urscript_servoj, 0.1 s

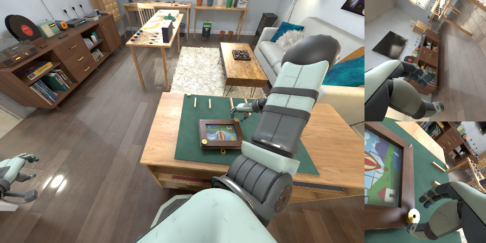R joints 147 42 -72 103 -62 -17 -68, 301 -538 76, 0 0 -100, 95 30 0, 39, tips 12 14 105, 20 65 105, 6 65 105, -8 34 55. L joints 160 61 2 124 10 24 -71, 524 328 156, 41 10 -91, -89 27 -37, 39, tips 12 -13 105, 20 -65 105, 5 -65 105, -8 -34 55. Torso joints 675. Base. Head -34 52. Camera 115 -42 601, 51 -34 -79, -56 -83 0
servoj([2.5648, 0.7283, -1.2613, 1.7975, -1.0780, -0.2917, -1.1849]) # right
rq_move(131) # right
set_thumb([0.012, 0.014, 0.105]) # right
set_index([0.020, 0.065, 0.105]) # right
set_middle([0.006, 0.065, 0.105]) # right
set_ring([-0.008, 0.034, 0.055]) # right
servoj([2.8006, 1.0568, 0.0421, 2.1653, 0.1775, 0.4275, -1.2377]) # left
rq_move(131) # left
set_thumb([0.012, -0.013, 0.105]) # left
set_index([0.020, -0.065, 0.105]) # left
set_middle([0.005, -0.065, 0.105]) # left
set_ring([-0.008, -0.034, 0.055]) # left
set_torso([0.675])
set_base([0.000, 0.000, 0.0000])
set_head([-0.5885, 0.9110])

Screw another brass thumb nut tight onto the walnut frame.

servoj([2.4936, 0.8315, -1.1733, 1.5223, -1.2109, -0.6278, -1.3517]) # right
set_index([0.020, 0.066, 0.105]) # right
set_ring([-0.009, 0.034, 0.055]) # right
rq_move(129) # left
set_index([0.020, -0.064, 0.105]) # left
set_ring([-0.008, -0.034, 0.056]) # left
set_base([0.000, 0.000, -0.0002])
